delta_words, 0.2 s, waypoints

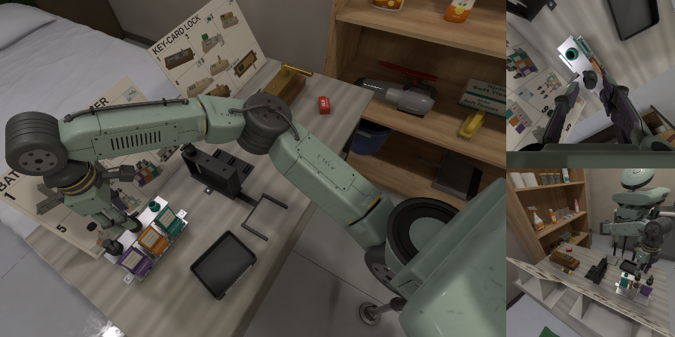R -330 523 242, 0 100 0, 32 0 -95, 40. Base. Camera 1509, -7 83 55, 100 9 0

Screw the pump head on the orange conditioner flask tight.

R down 1 ccw 26 B500500500
